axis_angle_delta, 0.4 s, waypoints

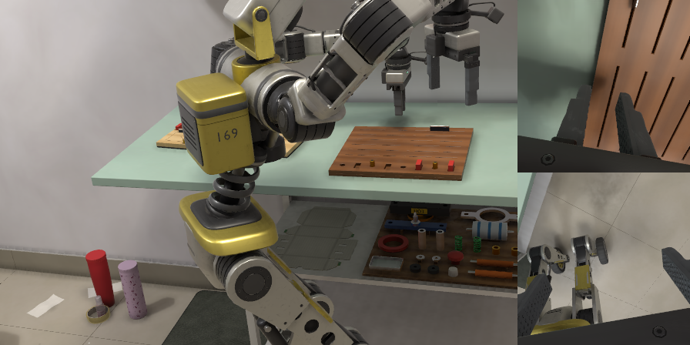R 330 -280 327, 0 0 -100, 0 -100 0, 110. L 539 283 75, -1 0 -100, -67 -74 0, 26. Base. Camera -445 -1434 811, 28 87 -41, 93 -35 -12

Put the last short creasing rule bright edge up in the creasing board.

right position: 0.0 0.0 0.0; rotation: 0.81 0.59 0.01 0.1
left position: 6.2 -6.8 -1.1; rotation: -0.03 -0.54 0.84 1.1
